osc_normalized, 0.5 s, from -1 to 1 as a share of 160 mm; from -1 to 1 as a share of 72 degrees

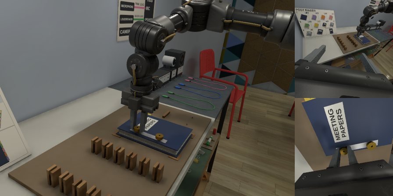R 563 -175 60, 0 -1 -100, -96 29 0, 22. L 357 377 308, 62 -70 -37, -77 -64 -7, 110. Base. Camera 448 435 419, 14 -91 -38, -98 -19 9

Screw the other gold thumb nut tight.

[-0.005, 0.000, -0.001, -0.004, 0.000, -0.787, 1.00, 0.000, 0.000, 0.000, 0.000, 0.000, 0.000, -1.00, 0.000, 0.000, 0.000]
